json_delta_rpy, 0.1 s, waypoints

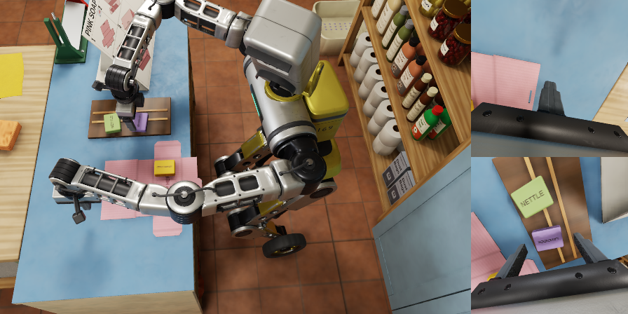R 452 -174 74, -2 -12 -99, -27 -95 12, 88. L 621 102 73, 8 -1 -100, 98 -17 8, 0. Base. Camera 340 567 1121, -14 -44 -89, -97 24 3

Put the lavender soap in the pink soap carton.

{"right": {"position": {"x": -4.3, "y": 3.1, "z": -31.9}, "rotation": {"roll": -0.1, "pitch": -0.1, "yaw": -0.1}}, "left": {"position": {"x": -0.6, "y": 0.0, "z": -0.2}, "rotation": {"roll": -0.1, "pitch": 0.5, "yaw": 0.0}}, "base": {"forward": -0.1, "left": 0.1, "turn_left": 0.0}}
